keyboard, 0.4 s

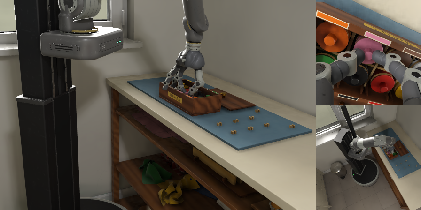R 139 432 1415, -5 100 2, -77 -5 64, 10, tips 0 -17 175, 30 94 176, 0 15 178, -30 95 176. Base. Camera 516, 1 33 94, 100 -4 0

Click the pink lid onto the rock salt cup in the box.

> r5 z9 thumb 0 -10 1 middle 0 13 3
